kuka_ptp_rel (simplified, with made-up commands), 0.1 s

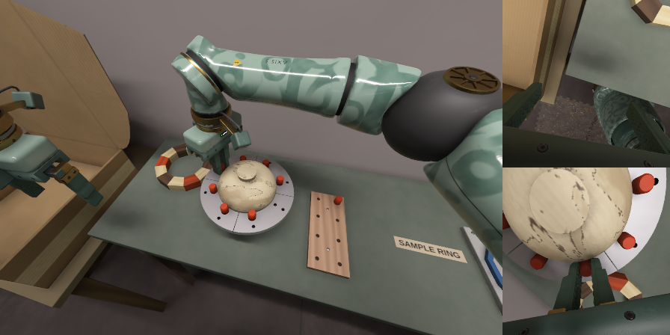R joints 115 -11 -93 69 -116 107 -16, 522 125 102, -1 1 -100, -88 48 1, 14. L joints 136 91 -100 137 150 -129 94, 378 370 149, 0 0 -100, 0 -100 0, 110. Torso joints 168. Base. Camera 247 12 431, 65 10 -76, 15 -99 0

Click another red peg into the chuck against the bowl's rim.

R: PTP_REL {A1 0.03, A2 0.02, A3 0.01, A4 0.07, A5 0.00, A6 0.01, A7 0.05}
R: GRIP(0.2)
L: PTP_REL {A1 0.03, A2 0.02, A3 0.03, A4 0.04, A5 0.06, A6 -0.05, A7 0.06}
